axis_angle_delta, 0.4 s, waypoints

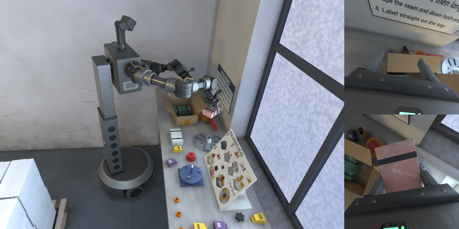R 561 -518 244, 35 14 -93, 36 -93 0, 80. L 633 -154 246, 64 -30 -71, -41 -91 2, 92. Base. Camera -402 -1632 1186, 40 72 -57, 89 -46 4

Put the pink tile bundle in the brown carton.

right position: -0.2 -0.1 0.3; rotation: -0.34 -0.89 -0.30 0.2; gripper: 7.0
left position: -0.2 -0.1 0.1; rotation: -0.69 0.23 0.69 0.3
base: 0.0 0.0 4.3
